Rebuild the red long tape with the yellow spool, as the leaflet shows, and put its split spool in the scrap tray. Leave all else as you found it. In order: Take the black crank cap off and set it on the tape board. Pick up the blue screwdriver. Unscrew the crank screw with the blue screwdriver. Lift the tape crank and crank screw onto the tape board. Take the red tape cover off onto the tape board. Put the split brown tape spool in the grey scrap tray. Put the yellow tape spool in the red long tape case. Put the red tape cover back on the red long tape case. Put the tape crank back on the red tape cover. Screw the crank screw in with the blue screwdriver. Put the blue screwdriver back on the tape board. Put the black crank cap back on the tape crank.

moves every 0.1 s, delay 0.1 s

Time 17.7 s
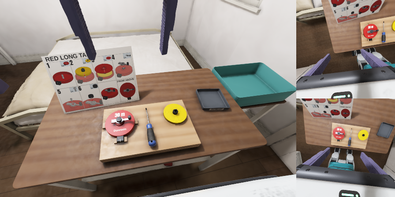C550 R492535305500600500599500514128e564480286 L408549291501600501599499512128e380491221 E492550

R490532506 L503517492504510496500
R487541508e491512511 L504521491506513495500
R485545509500499500460e488513512 L504523490507515495460
R485546509500499500460e487516513 L505523489506515495460
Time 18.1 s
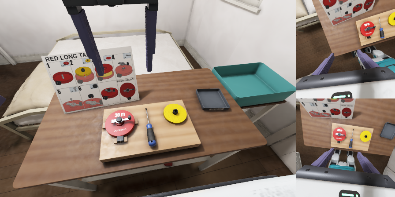C550 R486553309500600500599500514069e559486291 L410559287509599510599492491088e372505214 E492550

R485547509500500500471e486518513 L505523489506515496460
R486547509e485519513 L505523489506516496460
R485546509501500501500e484519512 L505523489506516495460
R485546509e483521511 L505523489506515495460
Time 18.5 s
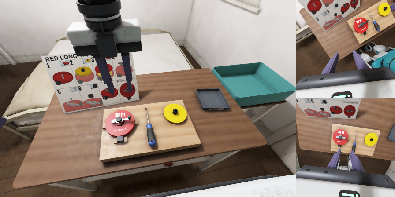C550 R480575313500600500599500514040e552495297 L412569282519597516593487466048e366531210 E492550

R485546509e482523510 L506523489507515495460
R485546509500499500500e481525509 L506523489507515495460e511570499
R486546509e481526508 L506524489506515495477e515552491
R487545508e482526507 L506523489505515496500e515539486
